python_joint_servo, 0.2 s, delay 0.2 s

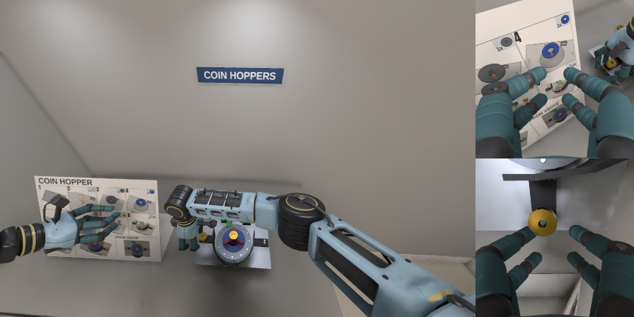R joints 67 -9 -90 62 68 -82 -98, 434 119 68, 1 0 -100, -99 16 -1, 35, tips 18 -28 132, 19 24 131, -19 23 131, -19 -24 131. L joints 48 108 -72 124 145 -21 22, 442 332 228, 63 -53 -57, -64 -76 0, 18, tips 18 17 130, 19 -17 131, -19 -17 131, -19 17 131. Torso joints 812. Base. Camera 139 -4 664, 77 -9 -63, -11 -99 0
right.servo_j([1.177, -0.165, -1.575, 1.076, 1.190, -1.435, -1.710])
right.gripper.move(0.035)
right.move_thumb(0.018, -0.028, 0.132)
right.move_index(0.019, 0.024, 0.131)
right.move_middle(-0.019, 0.023, 0.131)
right.move_ring(-0.019, -0.024, 0.131)
left.servo_j([0.839, 1.886, -1.255, 2.164, 2.527, -0.368, 0.383])
left.gripper.move(0.018)
left.move_thumb(0.018, 0.017, 0.130)
left.move_index(0.019, -0.017, 0.131)
left.move_middle(-0.019, -0.017, 0.131)
left.move_ring(-0.019, 0.017, 0.131)
torso.move(0.812)
base.move(0.000, 0.000, 0.000)

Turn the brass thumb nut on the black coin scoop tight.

right.servo_j([1.186, -0.171, -1.552, 0.965, 1.208, -1.429, -1.816])
right.gripper.move(0.031)
right.move_thumb(0.018, -0.023, 0.130)
right.move_middle(-0.019, 0.024, 0.131)
right.move_ring(-0.019, -0.023, 0.131)
left.servo_j([0.849, 1.883, -1.266, 2.154, 2.539, -0.375, 0.368])
